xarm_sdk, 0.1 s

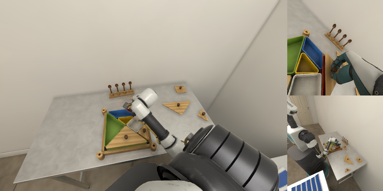R 417 -312 950, 0 1 -100, 96 -26 0, 10, tips 15 34 124, 24 59 125, 7 58 125, -10 43 56, -22 42 51. Base. Head -40 46. Camera 54 -56 1530, 53 -44 -72, -64 -77 0
arm.set_servo_cartesian([416.6, -312.0, 949.7, 180.0, -0.4, 74.6])
arm.set_gripper_position(85)
arm.move_thumb(15.5, 34.0, 123.9)
arm.move_index(24.2, 59.3, 125.1)
arm.move_middle(6.7, 58.0, 125.0)
arm.move_ring(-9.9, 43.1, 55.6)
arm.move_little(-22.0, 42.0, 50.5)
base.move(0.0, 0.0, 0.0)
head.move(-40.0, 46.0)

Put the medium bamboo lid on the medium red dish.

arm.set_servo_cartesian([415.0, -310.7, 943.3, 179.7, 0.2, 75.1])
arm.set_gripper_position(0)
arm.move_thumb(16.4, 46.8, 120.0)
arm.move_index(22.9, 52.8, 123.0)
arm.move_middle(6.2, 51.4, 122.0)
arm.move_ring(-10.1, 43.3, 55.5)
arm.move_little(-21.6, 42.0, 50.4)
base.move(-0.1, 0.2, 0.0)
